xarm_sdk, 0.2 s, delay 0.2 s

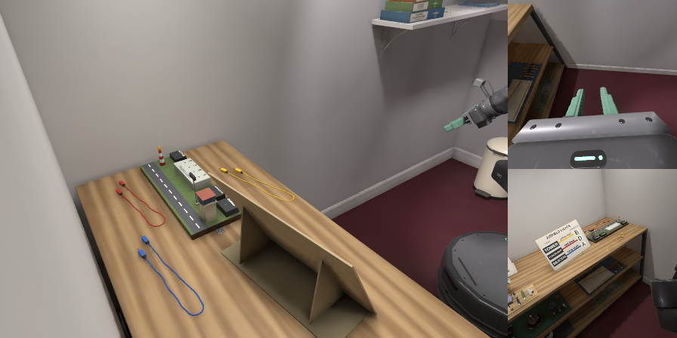R 453 2 155, 51 -51 -69, -70 -71 0, 30. Base. Camera 1084 1136 690, 5 -85 -52, -100 -3 -4
arm.set_servo_cartesian([453.1, 1.7, 155.4, -179.9, -46.3, -44.7])
arm.set_gripper_position(233)
base.move(0.0, 0.0, 0.0)

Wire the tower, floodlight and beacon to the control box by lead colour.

arm.set_servo_cartesian([453.4, 1.4, 155.2, -179.9, -46.2, -44.7])
base.move(69.0, -36.7, 3.1)
